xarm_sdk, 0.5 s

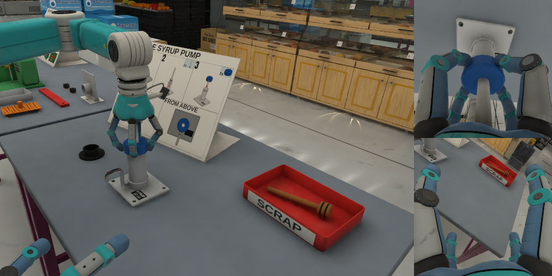R 390 -117 184, 53 80 -30, 72 -61 -34, 126, tips 0 -73 123, 72 0 123, 0 72 123, -72 0 123. L 388 321 113, -1 0 -100, 100 -2 -1, 46, tips 0 29 122, 29 0 122, 0 -31 122, -31 0 122. Base. Camera 472 -319 453, 11 89 -45, 99 -10 4
right.set_servo_cartesian([390.2, -117.0, 184.0, -131.8, -63.1, 5.0])
right.set_gripper_position(850)
right.move_thumb(0.0, -72.5, 123.2)
right.move_index(72.4, 0.0, 123.3)
right.move_middle(0.0, 72.4, 123.3)
right.move_ring(-72.4, 0.0, 123.3)
left.set_servo_cartesian([388.0, 320.6, 113.5, -179.5, 0.2, 89.1])
left.set_gripper_position(313)
left.move_thumb(0.0, 29.4, 121.9)
left.move_index(29.4, 0.0, 122.2)
left.move_middle(0.0, -30.5, 122.1)
left.move_ring(-30.5, 0.0, 122.1)
base.move(0.0, 0.0, 0.0)

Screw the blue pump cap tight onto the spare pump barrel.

right.set_servo_cartesian([389.7, -117.2, 184.3, -131.7, -63.1, 5.0])
left.set_servo_cartesian([387.8, 321.0, 113.9, -179.9, 0.5, 21.7])
left.set_gripper_position(211)
left.move_thumb(0.0, -2.8, 102.4)
left.move_index(-14.8, 0.0, 89.7)
left.move_middle(0.0, 13.5, 92.0)
left.move_ring(14.7, 0.0, 90.5)
